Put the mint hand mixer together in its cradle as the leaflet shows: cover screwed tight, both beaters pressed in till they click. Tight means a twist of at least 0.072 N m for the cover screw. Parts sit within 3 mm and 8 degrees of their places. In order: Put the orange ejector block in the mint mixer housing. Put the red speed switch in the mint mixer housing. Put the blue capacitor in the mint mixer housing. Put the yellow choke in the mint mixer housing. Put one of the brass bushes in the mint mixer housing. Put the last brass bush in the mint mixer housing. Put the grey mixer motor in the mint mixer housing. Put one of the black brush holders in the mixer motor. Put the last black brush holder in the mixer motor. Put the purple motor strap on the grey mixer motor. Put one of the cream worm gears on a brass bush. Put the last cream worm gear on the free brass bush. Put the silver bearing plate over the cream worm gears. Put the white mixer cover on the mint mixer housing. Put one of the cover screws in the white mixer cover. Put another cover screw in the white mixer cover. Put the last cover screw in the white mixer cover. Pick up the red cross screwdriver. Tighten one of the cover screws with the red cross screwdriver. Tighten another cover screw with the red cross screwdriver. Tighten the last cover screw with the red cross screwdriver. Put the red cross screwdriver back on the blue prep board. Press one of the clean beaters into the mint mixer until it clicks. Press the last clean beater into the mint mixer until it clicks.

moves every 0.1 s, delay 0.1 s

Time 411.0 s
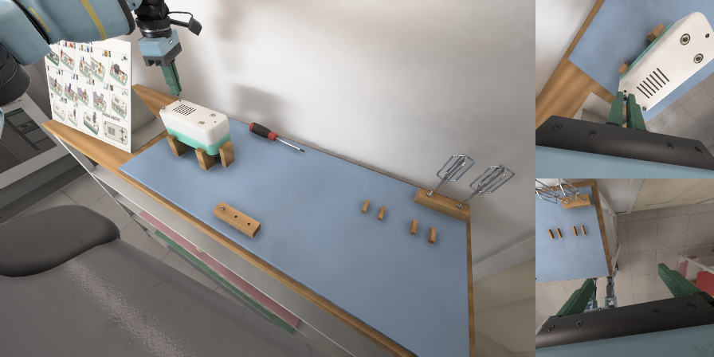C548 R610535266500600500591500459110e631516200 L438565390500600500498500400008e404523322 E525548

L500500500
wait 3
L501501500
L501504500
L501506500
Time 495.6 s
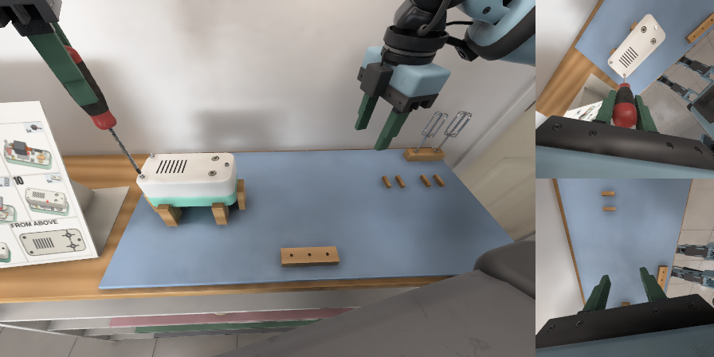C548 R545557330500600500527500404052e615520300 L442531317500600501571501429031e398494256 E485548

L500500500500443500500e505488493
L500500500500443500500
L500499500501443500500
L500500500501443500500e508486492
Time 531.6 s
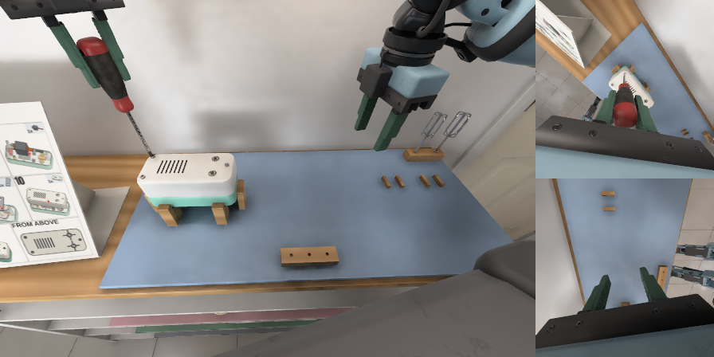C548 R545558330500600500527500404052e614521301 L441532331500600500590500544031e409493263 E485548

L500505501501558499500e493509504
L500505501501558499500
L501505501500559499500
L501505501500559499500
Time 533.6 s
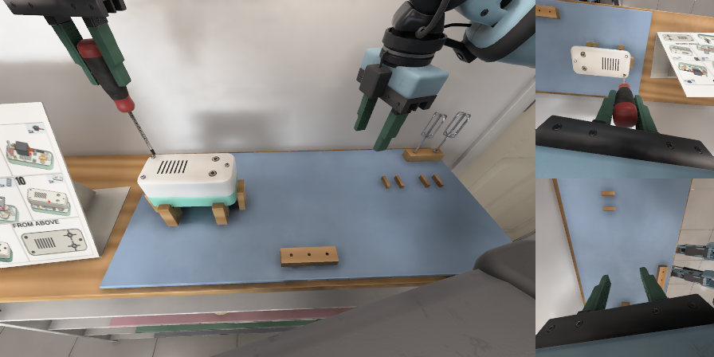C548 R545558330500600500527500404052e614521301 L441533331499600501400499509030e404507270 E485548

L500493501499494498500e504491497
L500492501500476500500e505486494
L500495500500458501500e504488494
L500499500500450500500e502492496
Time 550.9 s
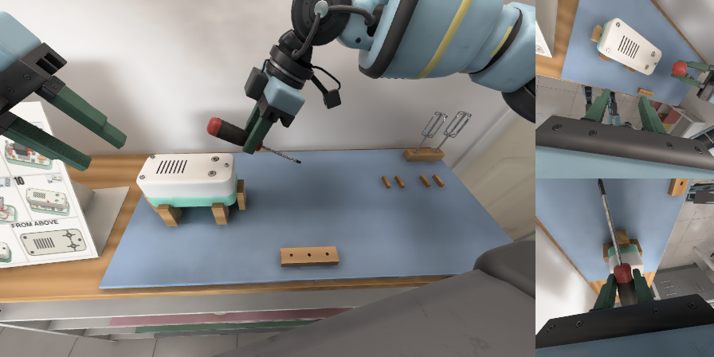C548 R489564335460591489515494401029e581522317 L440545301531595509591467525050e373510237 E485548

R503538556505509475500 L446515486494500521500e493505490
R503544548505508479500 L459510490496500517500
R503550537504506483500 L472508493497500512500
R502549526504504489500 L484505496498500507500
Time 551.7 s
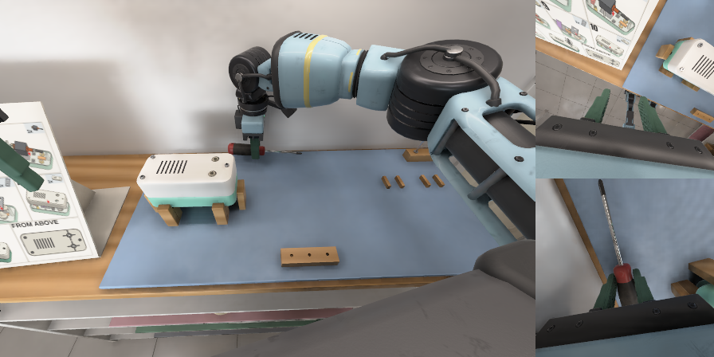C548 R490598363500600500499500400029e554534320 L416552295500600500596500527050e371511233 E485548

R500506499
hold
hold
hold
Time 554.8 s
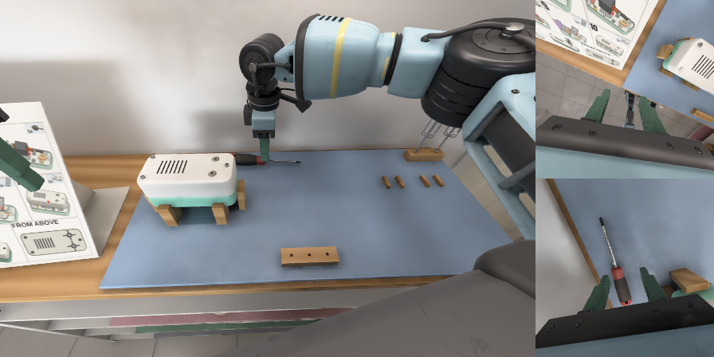C548 R502585355500600500499500400052e574524318 L416552295500600500596500527050e371511234 E485548

R560471496499499500500e554487485
R562473500e550488482
R563475503499499500500
R564477505499499499500
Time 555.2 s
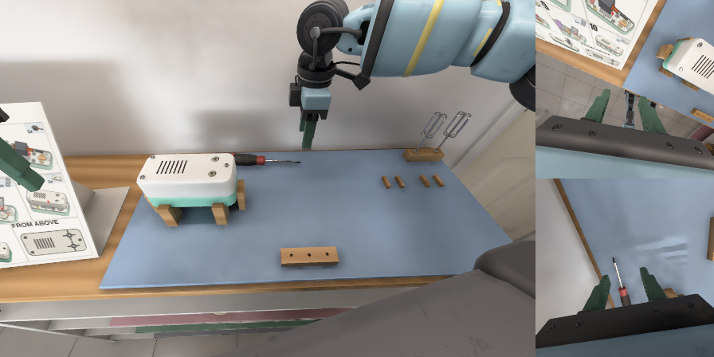C548 R527572354499600500500500400052e596519311 L416552295500600500596500527050e371511234 E485548

R565478507500499499500
R565480509500498499500
R565482510e530501480
R565483511499499500500e526501481
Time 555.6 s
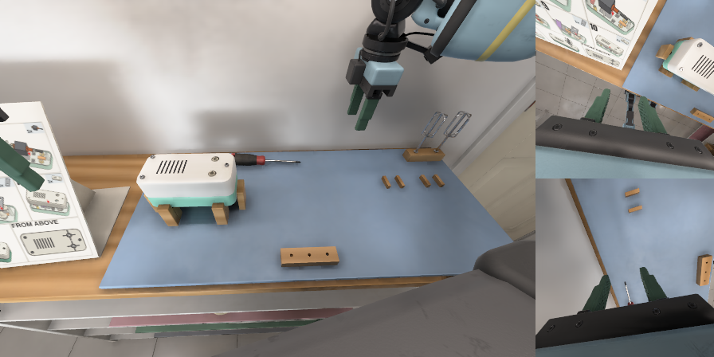C548 R555563357500600501503501400052e612520302 L416552295500600500596500527050e371511234 E485548

R565485512e522503483
R565488513500499500500e518503485
R564491513500499499500
R558495512500499499500
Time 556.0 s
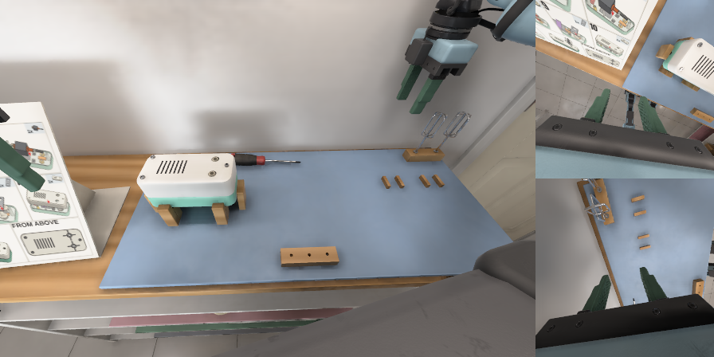C548 R583557363499600500504500400052e620521296 L416552295500600500596500527050e371511234 E485548

R550501511
R538508509500499499500
R525513506
R512516503
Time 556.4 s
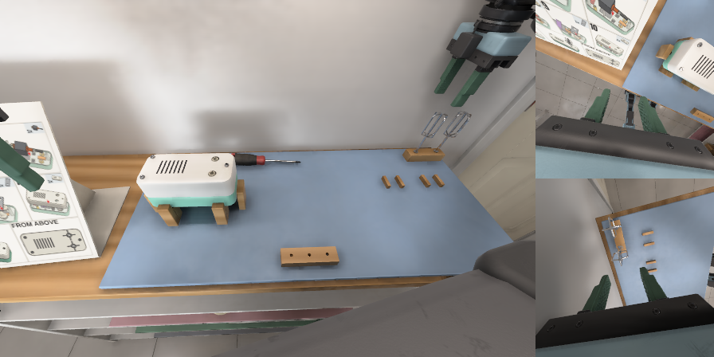C548 R603558367500600500505500400052e622524295 L416552295500600500596500527050e371511234 E485548

R504516501
R500510501
hold
hold
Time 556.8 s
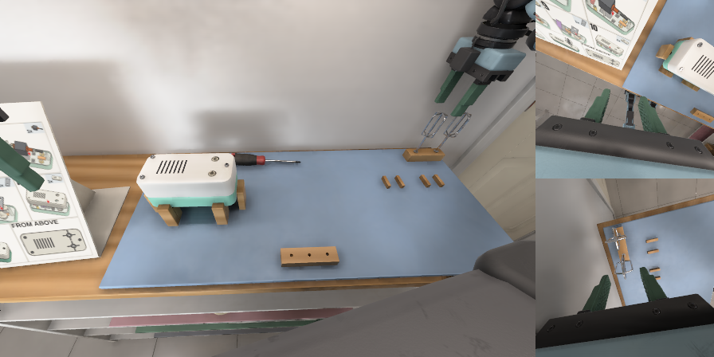C548 R605563368500600500505500400052e623526294 L416552295500600500596500527050e371511234 E485548

hold
hold
R500506501
R500513501501500500500
R500516501
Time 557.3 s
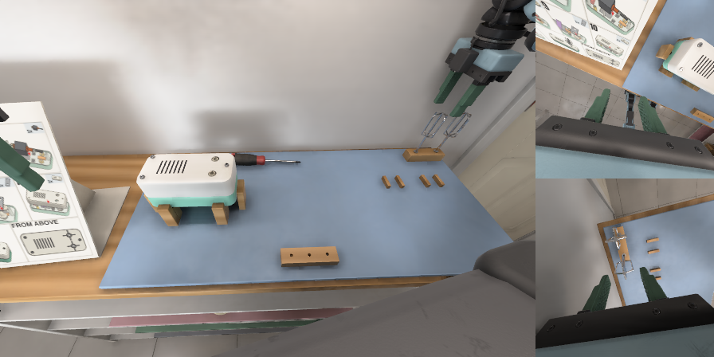C548 R605565368500600500505500400052e624527294 L416552295500600500596500527050e371511234 E485548

R500516500
R499516500
R500515500
R500514500
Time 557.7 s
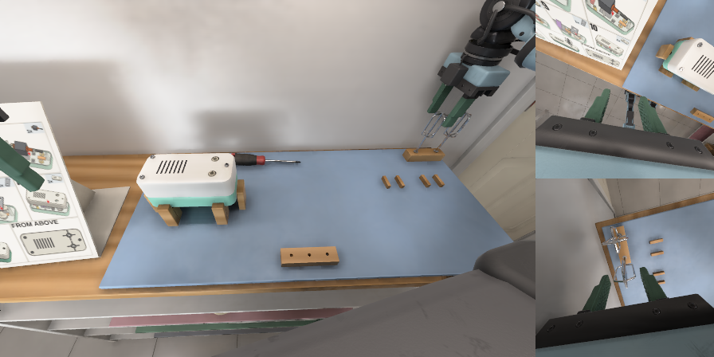C548 R605572368500600501505501400052e625529294 L416552295500600500596500527050e371511234 E485548

R500512500e501500499
R500507500
hold
hold
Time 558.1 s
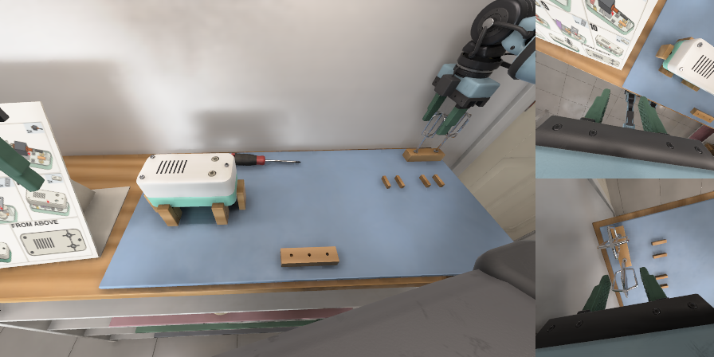C548 R605576368500600501505501400052e625529293 L416552295500600500596500527050e371511234 E485548

R500500500500500500477
hold
hold
hold
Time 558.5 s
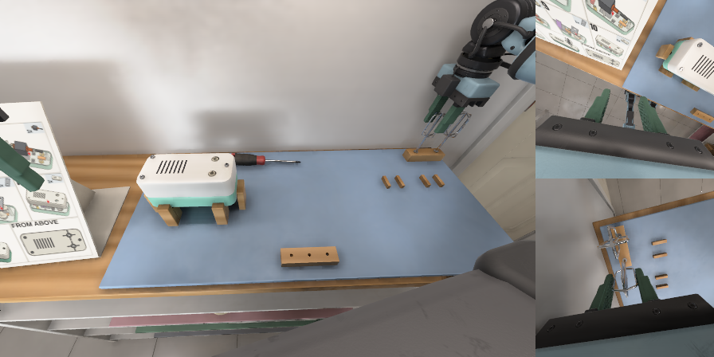C548 R605576368500600501505501400036e625529293 L416552295500600500596500527050e371511234 E485548

hold
hold
R500500500500500500490
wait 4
R500495500
R500489500
R500485500
R499484500
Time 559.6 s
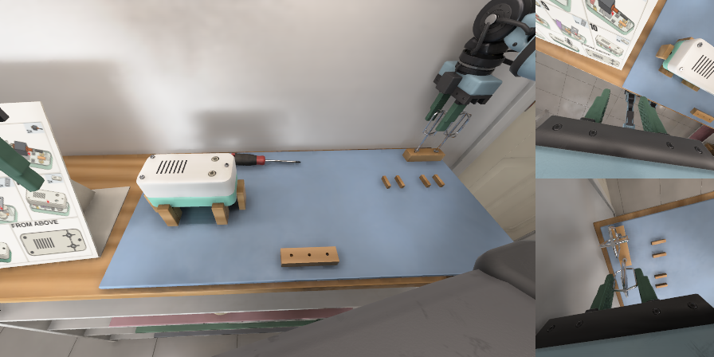C548 R605573368500600501505501400036e624528293 L416552295500600500596500527050e371511234 E485548

R493480498500498500500
R484476496500495500500
R469472492500489500500
R455471489500485500500
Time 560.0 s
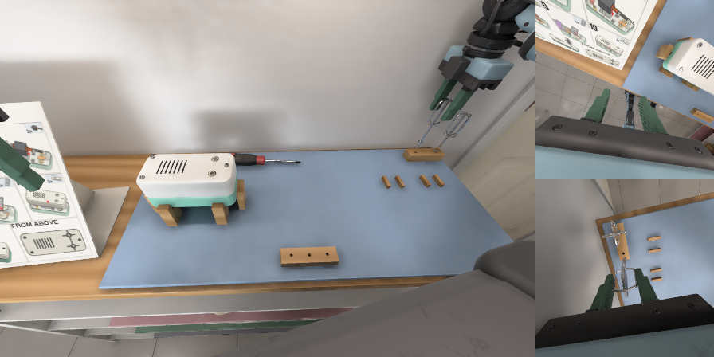C548 R600564367500600501511501401036e623525294 L416552295500600500596500527050e371511234 E485548

R447473486499483500500
R443475485499481500500e484483509
R442478485500480500500e482483510
R442480484500480501500e479484512
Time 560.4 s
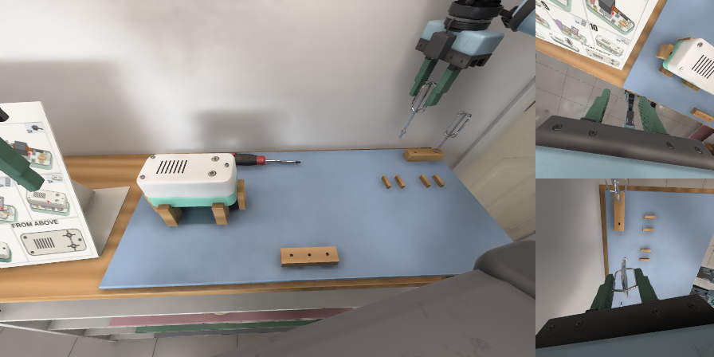C548 R577553360500600501537501407036e616518298 L416552295500600500596500527050e371511234 E485548

R441482484499480501500e476486513
R440482484499480500500e472486514
R440483484500480500500e468483514
R440485484500480500500
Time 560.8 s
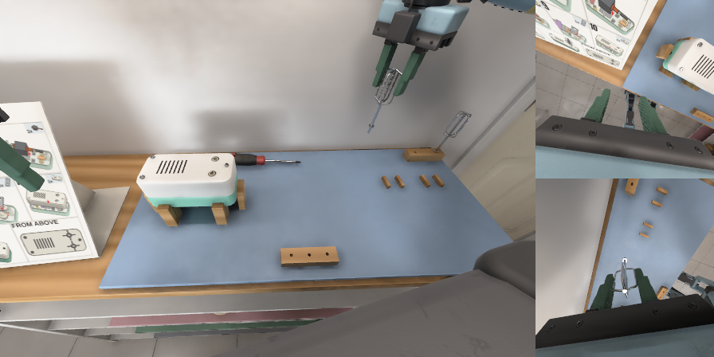C548 R551545353500600500563500423036e604511304 L416552295500600500596500527050e371511234 E485548

R440485484500480501500
R439487484500480501500
R439488485500480500500
R439489484499479500500e452487508
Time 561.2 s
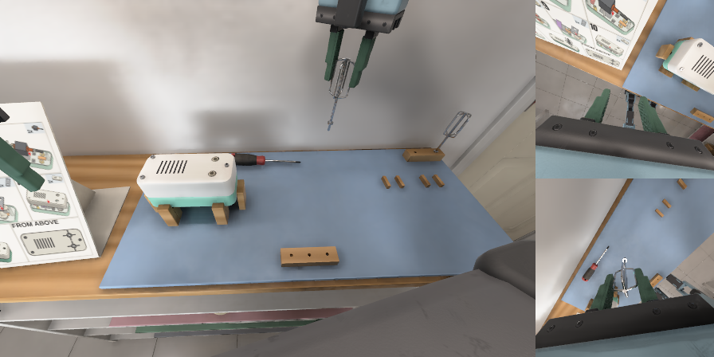C548 R525539346500600501584500445036e586506310 L416552295500600500596500527050e371511234 E485548

R439490484500479501500e452488505
R439492484500479501500e450492503
R439495484500480500500e447496501
R440497484500480500500e446498498
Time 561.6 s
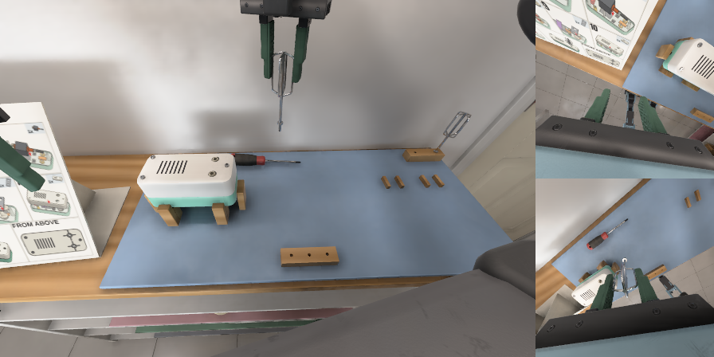C548 R498535338500600500597500474036e563503311 L416552295500600500596500527050e371511234 E485548

R446500486500482501500e453499495
R454505488500485501500
R467510491500489500500
R479514494500492500500
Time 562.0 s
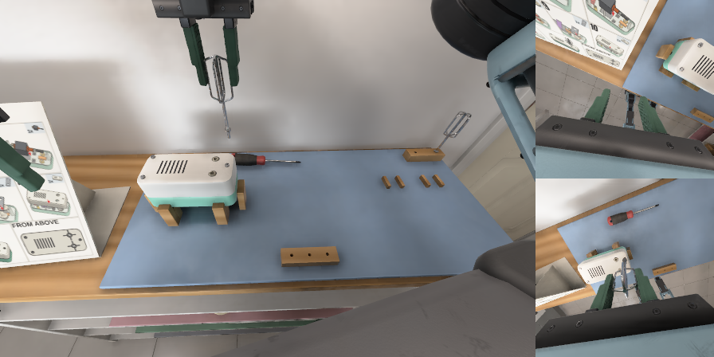C548 R476536332500600500600500499036e545503309 L416552295500600500596500527050e371511234 E485548

R490516498
R497515499
R500509500
hold
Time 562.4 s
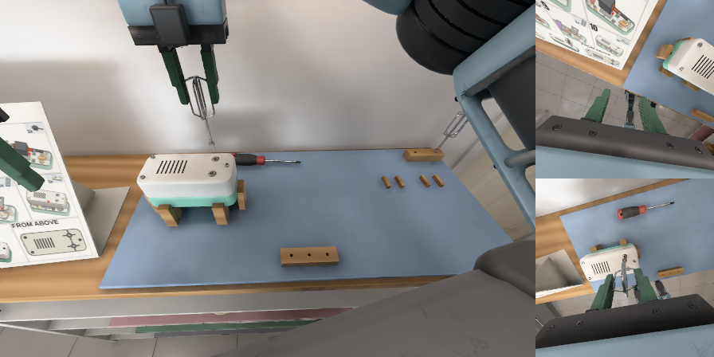C548 R472542331500600500600500504036e544506310 L416552295500600500596500527050e371511234 E485548

hold
R500500500
R500502499
R500504499
R500505499
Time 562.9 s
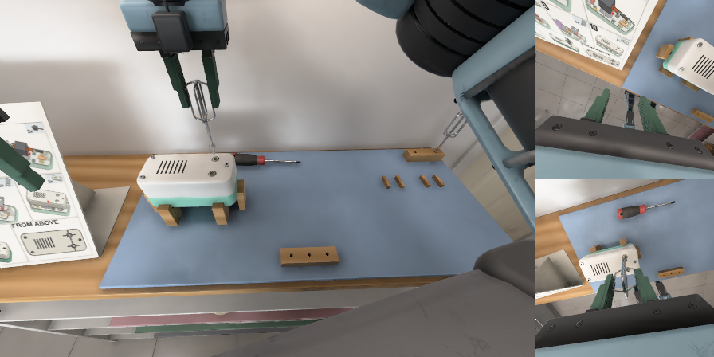C548 R472543331500600500600500504036e544506310 L416552295500600500596500527050e371511234 E485548

R500505500
R500505500
R500506500
R500506500
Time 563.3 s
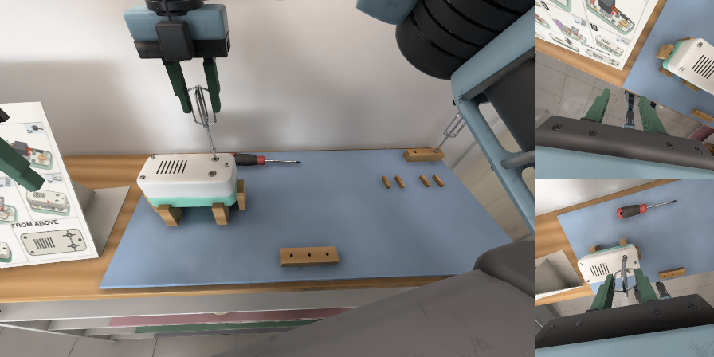C548 R472545331500600500600500504036e545508311 L416552295500600500596500527050e371511234 E485548

R500505500
R500505500
R500505500
R500505500
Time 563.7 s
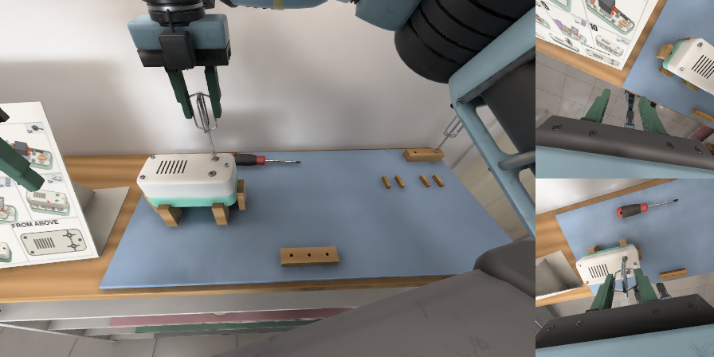C548 R472548331500600500600500504036e545509312 L416552295500600500596500527050e371511234 E485548

R500505500
R500506500
R500505500
R500505500
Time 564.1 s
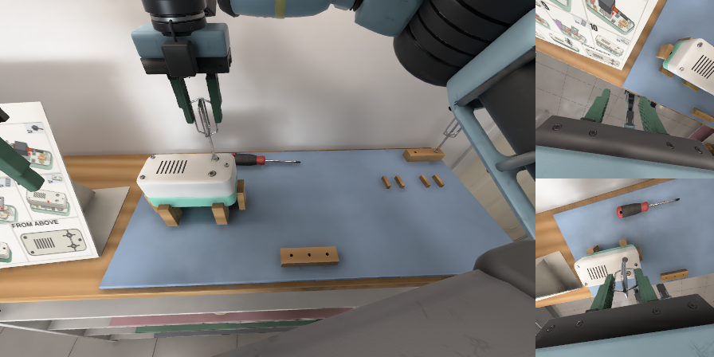C548 R472550331500600500600500504036e545509312 L416552295500600500596500527050e371511234 E485548

R500506500
R500506500500500500500
R500500501
hold
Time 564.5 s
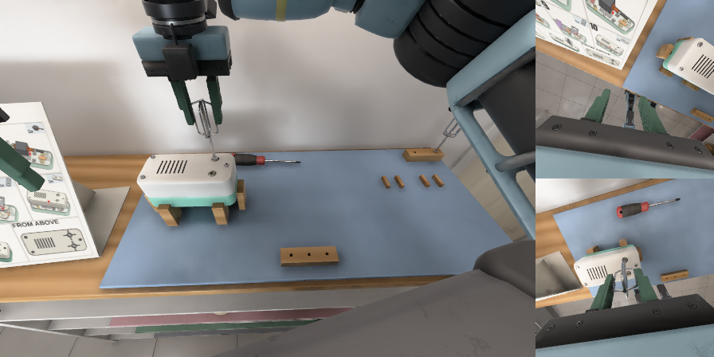C548 R472550331500600500600500504036e545510312 L416552295500600500596500527050e371511234 E485548

hold
hold
hold
hold
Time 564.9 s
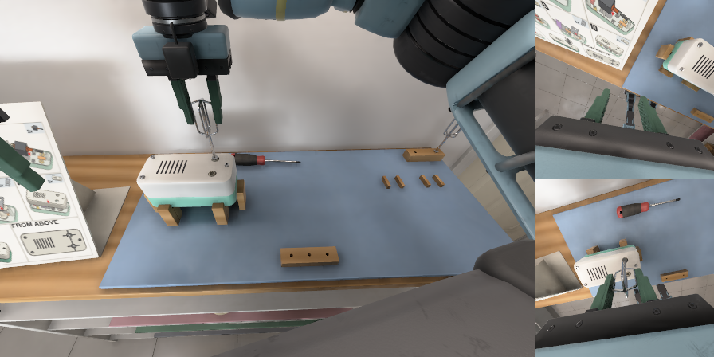C548 R472550331500600500600500504036e546510312 L416552295500600500596500527050e371511234 E485548

R500500500500500500516
hold
hold
hold
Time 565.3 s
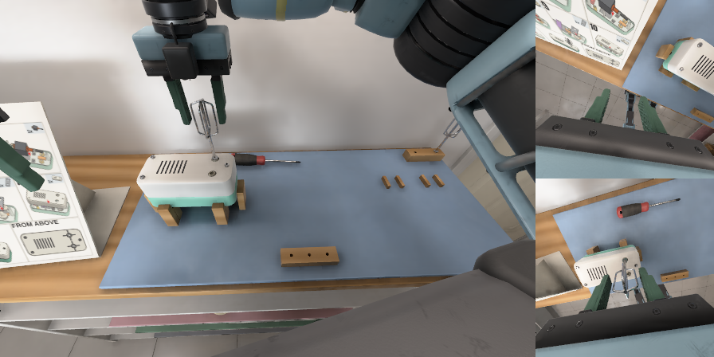C548 R472550331500600500600500504052e546510312 L416552295500600500596500527050e371511234 E485548

R500497500
R500491500
R500482500
R500472500
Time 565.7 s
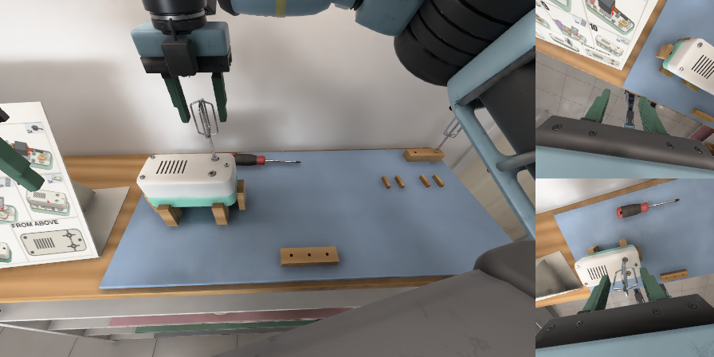C548 R472547331500600500600500504052e545508311 L416552295500600500596500527050e371511234 E485548

R504469500500501500500
R513475503500504500500
R527482507500508500500
R544488511500513500500
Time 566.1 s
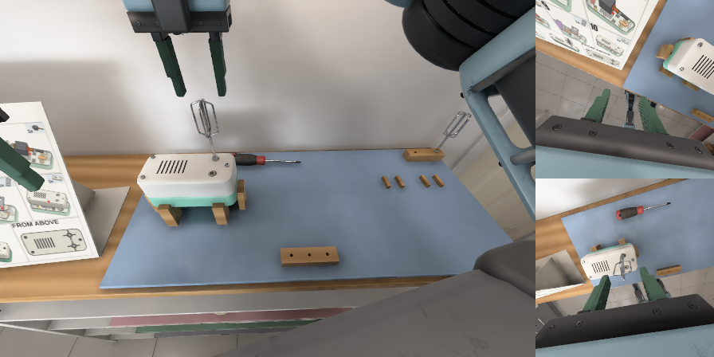C548 R476536332500600500600500500052e548503310 L416552295500600500596500527050e371511234 E485548

R557492514500517500500e552494503
R564496516500519500500
R566500516500520500500
R565502516500520499500
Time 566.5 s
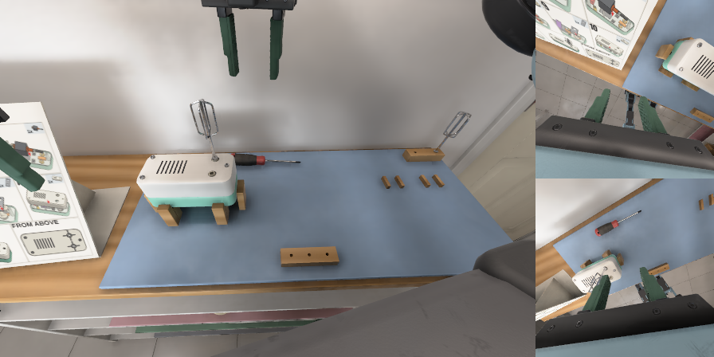C548 R500533338499600500597501474052e572503311 L416552295500600500596500527050e371511234 E485548

R566504517499520499500
R565506516499520500500e549508490
R566507516500520500500e547508487
R566507516500519499500e542509486
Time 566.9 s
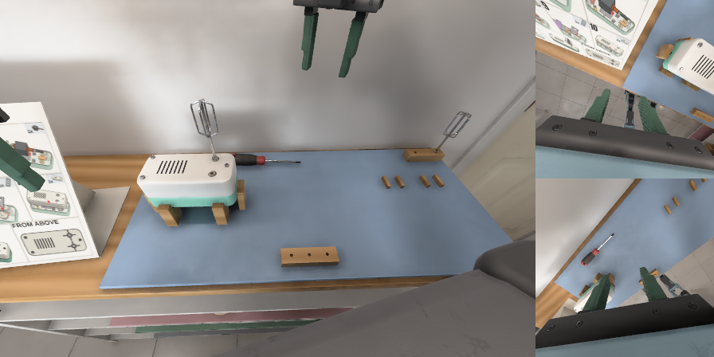C548 R529535345499600500584501446052e594507307 L416552295500600500596500527050e371511233 E485548

R565508516500519499500
R565510516500520499500
R565511516500520500500
R565512516500519500500
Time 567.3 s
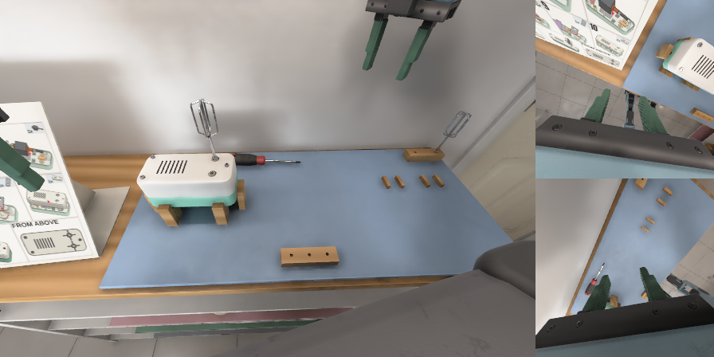C548 R558539353500600500565500424052e610513301 L416552295500600500596500527050e371511234 E485548

R565513516500519499500e524512486
R564515516500520499500e520510487
R563516516500520499500e516511490
R563517516500519500500e513511492
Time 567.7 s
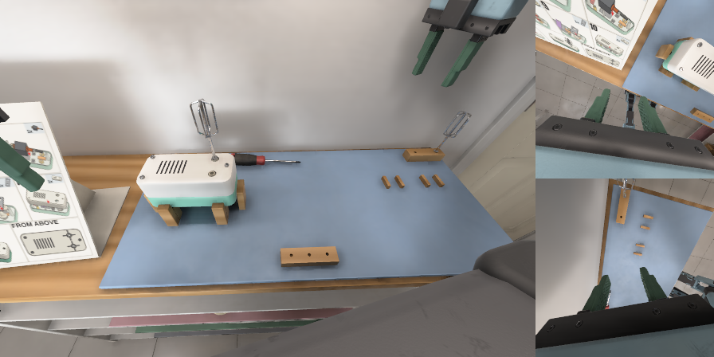C548 R586544360500600500540500408052e619518295 L416552295500600500596500527050e371511234 E485548

R561519516500518500500
R557522514500517499500
R548524512500515499500
R535524510501511499500
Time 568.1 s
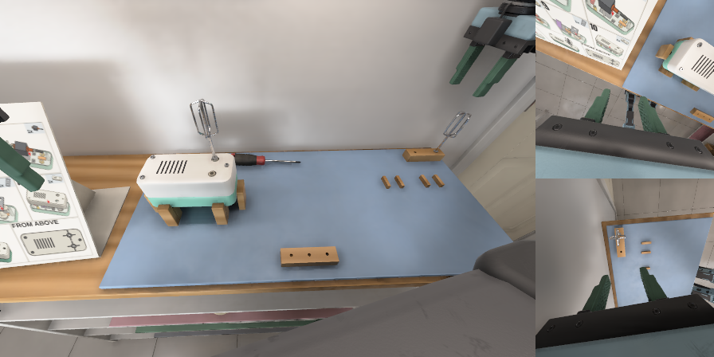C548 R612553367499600499514499401052e622523294 L416552295500600500596500527050e371511234 E485548

R522522506501506499500
R509520503
R502514501
R499507500
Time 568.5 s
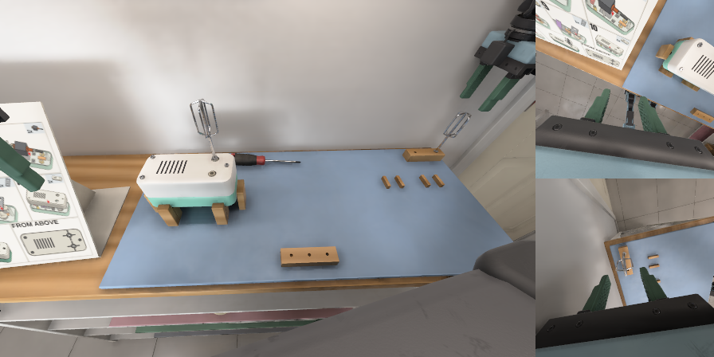C548 R620563369500600500506500400052e624526294 L416552295500600500596500527050e371511234 E485548

R499501500500501500500
hold
hold
hold
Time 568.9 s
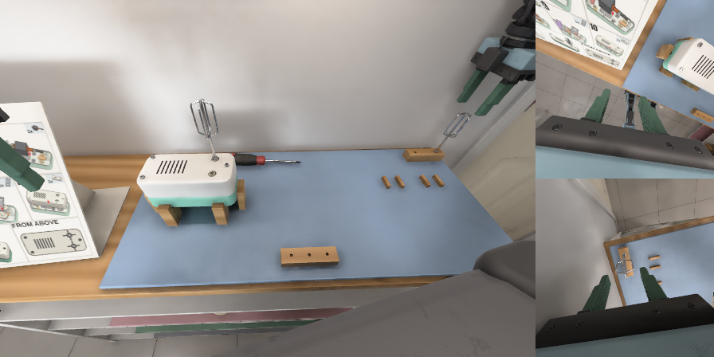C548 R620563369500600500505500400052e624527294 L416552295500600500596500527050e371511234 E485548

hold
hold
R499500501
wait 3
R501507499501499500500
R501513499
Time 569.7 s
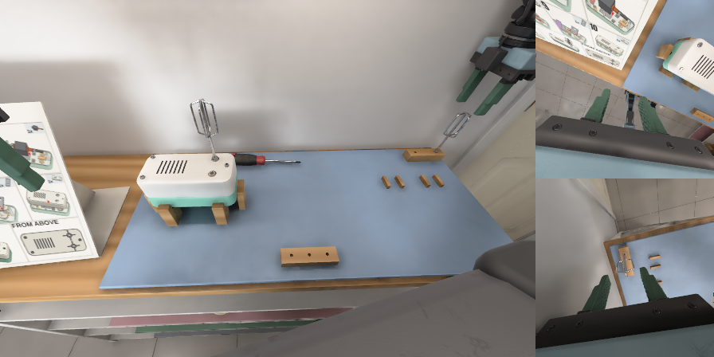C548 R619564369500600500505500400052e624527294 L416552295500600500596500527050e371511234 E485548

R501516499
R500515499
R500516499500500499500
R500516500
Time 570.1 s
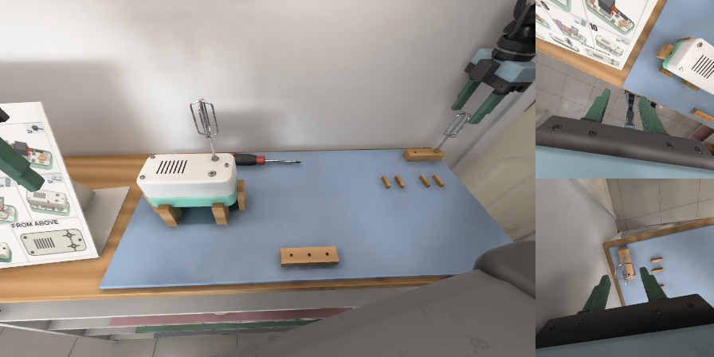C548 R620570369500600501506501400052e626530292 L416552295500600500596500527050e371511234 E485548

R500514500
R500512500
hold
R500502500
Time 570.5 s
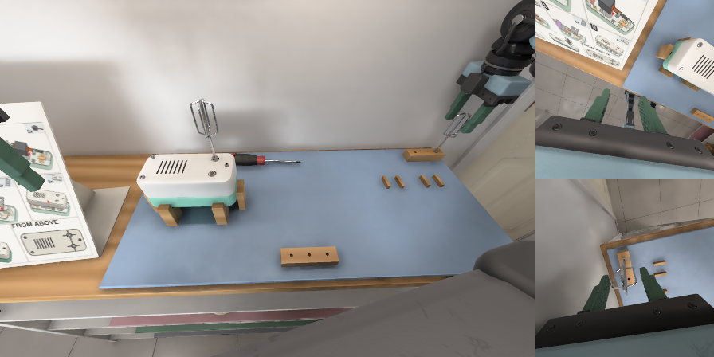C548 R620576369501600501506501400052e626532292 L416552295500600500596500527050e371511234 E485548

R500500500500500500477
hold
hold
hold
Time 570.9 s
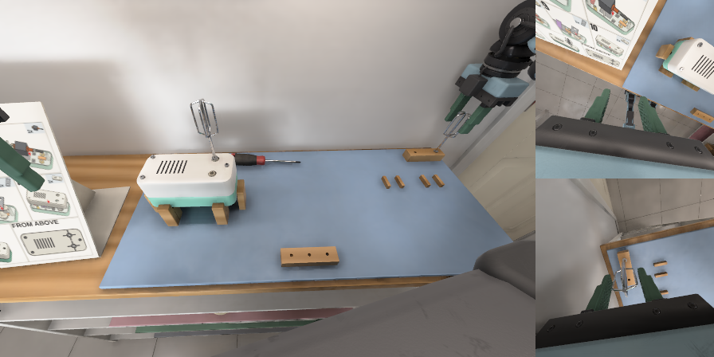C548 R620576369501600501506501400037e627532292 L416552295500600500596500527050e371511234 E485548

hold
hold
R500494500
R500488500500500500490e498492500
R500485500
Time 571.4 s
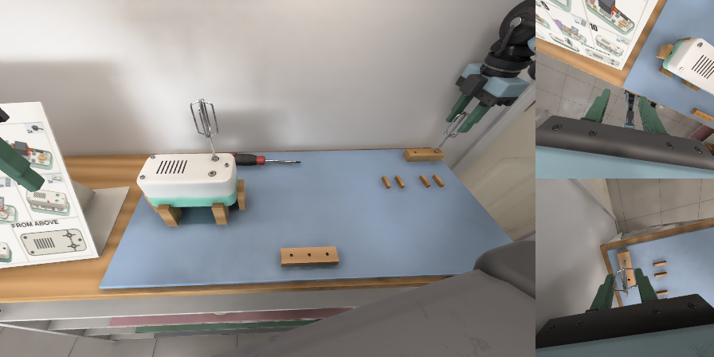C548 R620575369501600501506501400036e626530292 L416552295500600500596500527050e371511234 E485548

R498484499
R492480497500498500500
R482476495500495500500
R467474490500490500500
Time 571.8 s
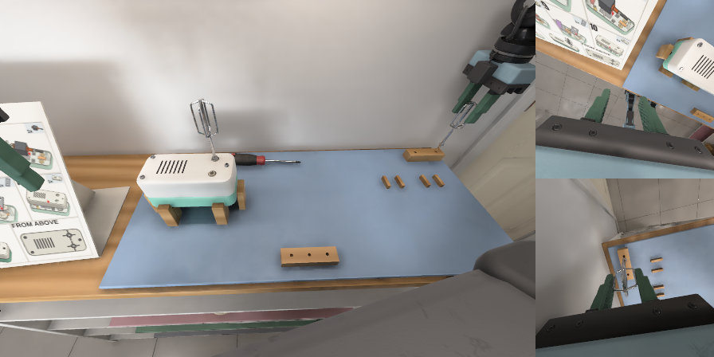C548 R617567368501600501508501400036e625527292 L416552295500600500596500527050e371511233 E485548

R454473485500486500500
R447475482499484500500
R443476481499483501500
R441479481499482501500e490486506
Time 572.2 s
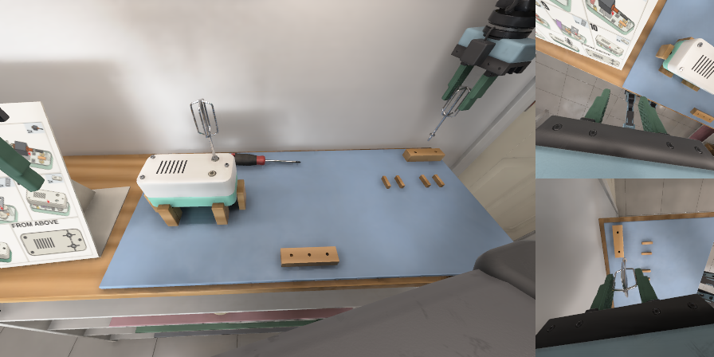C548 R597556361501600501529501404036e624524292 L416552295500600500596500527050e371511234 E485548

R440481480499482501500e487484508
R439482480500482501500e484484510
R438483480500482500500
R439484480499482500500
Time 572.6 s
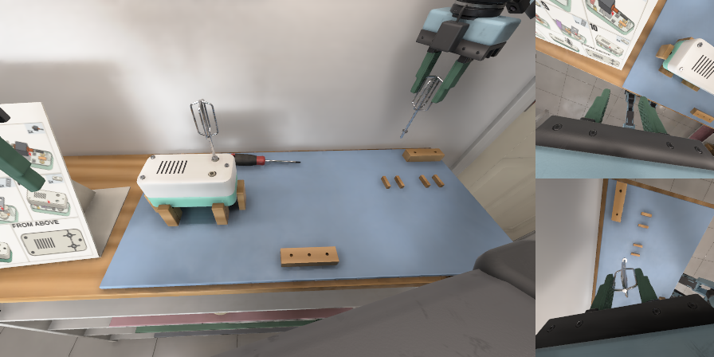C548 R571547352501600501553501415036e617517297 L416552295500600500596500527050e371511234 E485548

R439485480499482501500
R439486480500481501500
R439487480500481501500e466481514
R438488480499482500500
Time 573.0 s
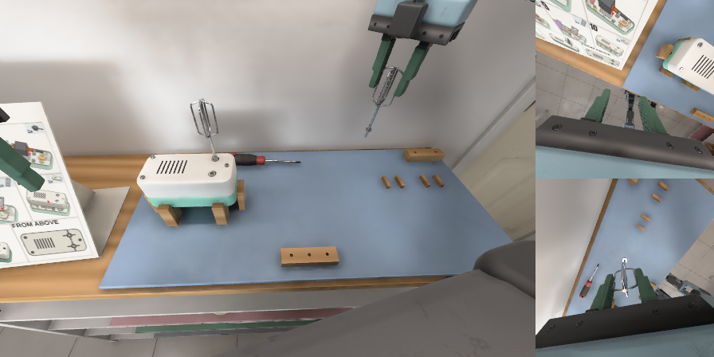C548 R545541343500600501575500434036e604510303 L416552295500600500596500527050e371511234 E485548

R438489480500482500500
R438491480500481501500
R439491480500482501500e454487510
R439492480500482501500e451486507
